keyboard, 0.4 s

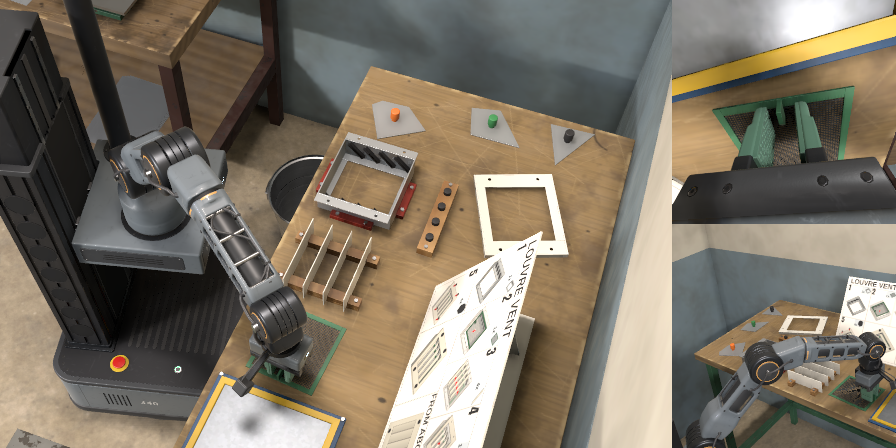R -83 1367 658, 0 100 0, -90 0 43, 24. Base. Camera 1386, 1 82 58, 100 -1 0

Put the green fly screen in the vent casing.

> x24
